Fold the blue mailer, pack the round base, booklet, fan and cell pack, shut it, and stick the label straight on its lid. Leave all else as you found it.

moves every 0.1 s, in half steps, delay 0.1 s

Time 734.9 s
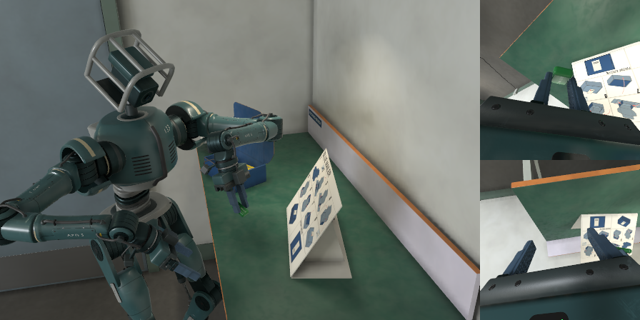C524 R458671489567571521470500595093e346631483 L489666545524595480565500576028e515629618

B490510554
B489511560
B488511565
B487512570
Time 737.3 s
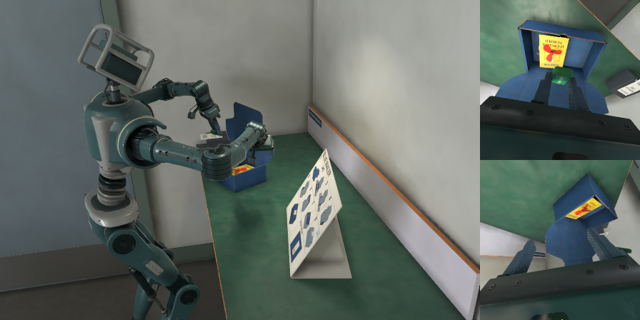C524 R504671662503571570400500504093e473631554 L461666709527595515450500587028e402629759

B497503518
B498502510
hold
hold
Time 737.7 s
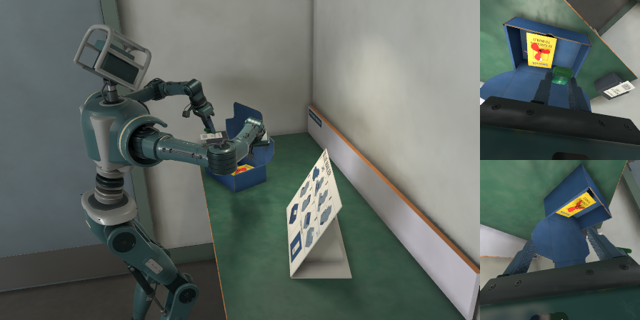C524 R501671670499571571400500498093e476631560 L455666715526595517445500584028e393629761

hold
hold
hold
L515534519
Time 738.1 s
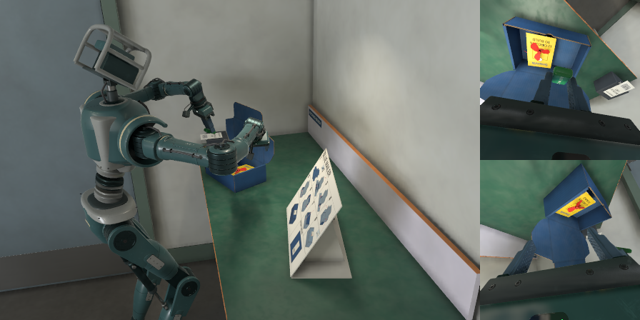C524 R501671670499571571400500498093e476631560 L455666715526595517445500584028e393629761

L532568539
L540586551
L540584548
L538582546
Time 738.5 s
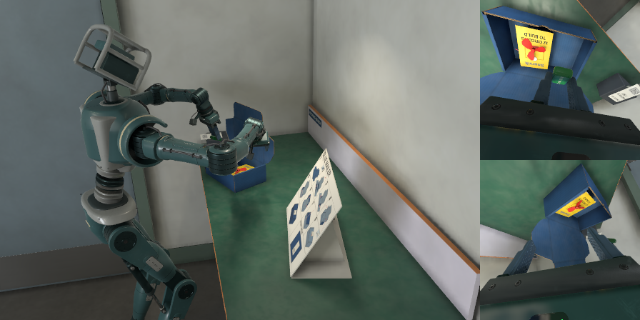C524 R501671670499571571400500498093e476631560 L462680723526595517445500583028e391635762

L538582546500502500500
L537584545e500532494
L534588539e504532490
L523592525e503538489
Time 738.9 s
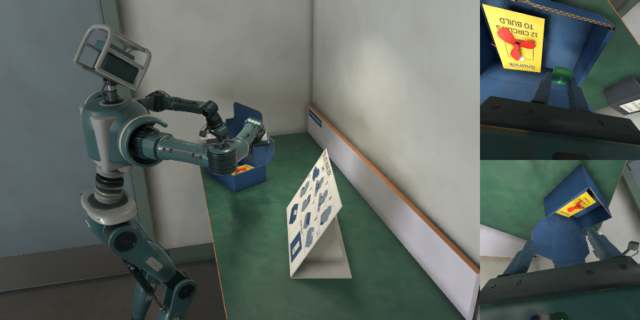C524 R501671670499571571400500498093e476631560 L470698732525595517445500584028e391643761

L511596509e503544486
L503590500e499542487
L501578499
L500558500
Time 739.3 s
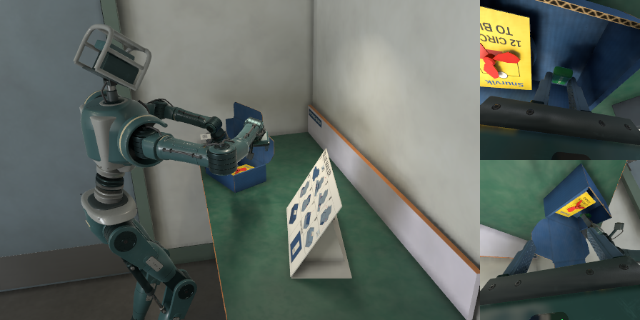C524 R501671670499571571400500498093e476631560 L472718734526595517446500584028e391652758

L500538500
L497520500
hold
L499516501
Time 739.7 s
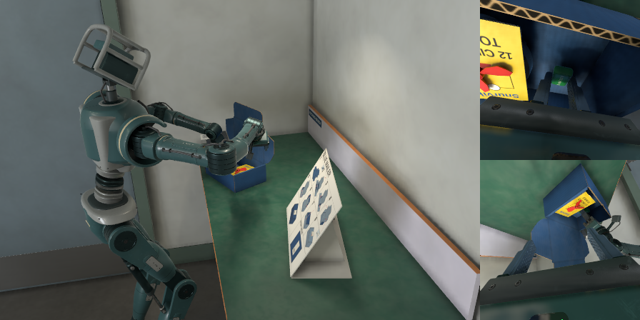C524 R501671670499571571400501498093e476631560 L472723734527595517446500584028e391655757

hold
R507500507500500500462 L499514501500500503512
R536496532500498500500
R565490560 L503502500
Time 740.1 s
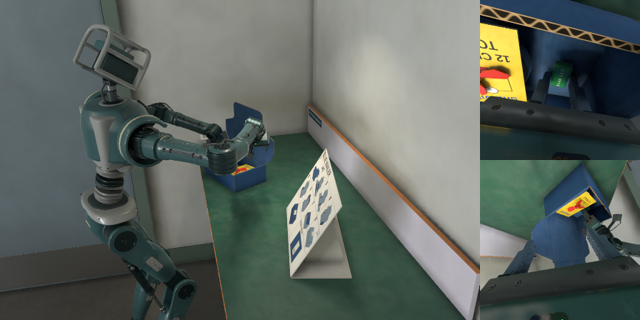C524 R502671671499571571400500498087e476631561 L471724734526595517445499584037e391656756

R582488574499496501500 L503472500
R577490570499496501500 L503436500
R546492542 L501416501e497460517
R517496515501500499500 L499414499e498456516
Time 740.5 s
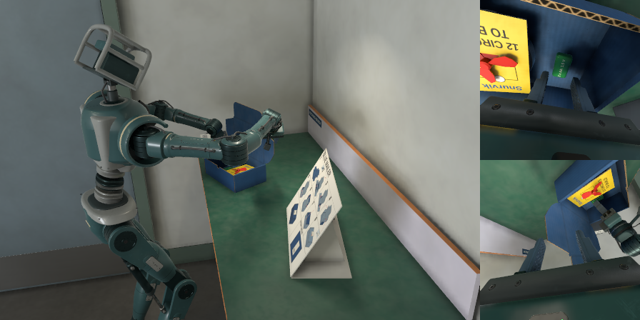C524 R517668685496571570400499495055e484632578 L472715734526595517446500584040e391653757

R503498500 L496416496e498458513
L493420498499502499515e494462514
Re501492499 L491438517500514494500
L488456536500528489500
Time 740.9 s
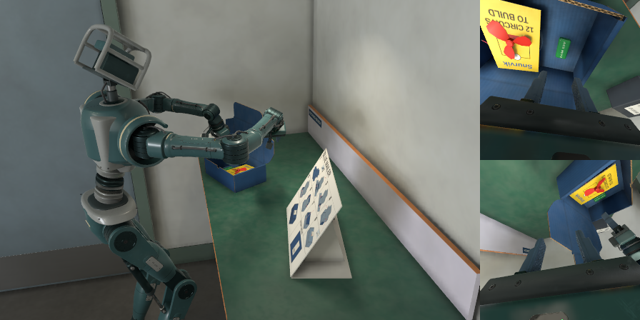C524 R518668686496571571400500495055e485632581 L471698734527595516447501585050e391644761

L485464548500534486500
L485464551500534483500
L486462549500534483500
L485460551500534483500
